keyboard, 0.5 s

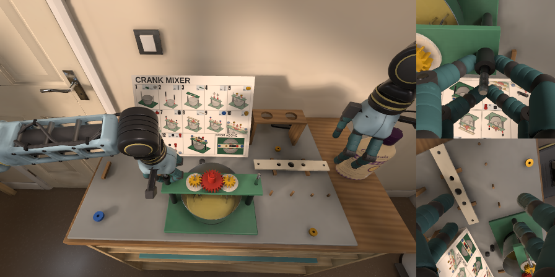R 332 378 286, 0 100 0, -34 0 -94, 65, tips 18 -41 131, 19 41 131, -19 41 131, -19 -41 131. L -111 468 271, 3 98 21, -100 3 2, 13, tips 18 14 131, 19 -15 131, -19 -5 127, -19 6 128. Base. Head 0 50. Camera 1501, 0 77 64, 100 0 0

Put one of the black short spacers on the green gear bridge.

R> x1 L> z8 thumb 0 17 5 index 0 -26 11 middle 0 -14 6 ring 0 14 5
